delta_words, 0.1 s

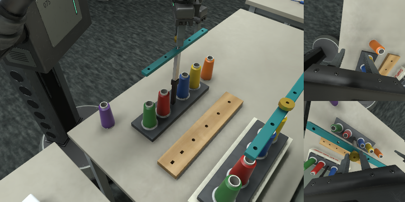R 80 399 609, 0 100 0, -4 0 100, 29. L 153 533 860, 0 100 0, 74 0 -68, 56. Base. Camera 715, 0 75 67, 100 0 0

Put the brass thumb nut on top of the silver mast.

R right 1 down 3 close 13 L right 0 tipaway 0 B500500500
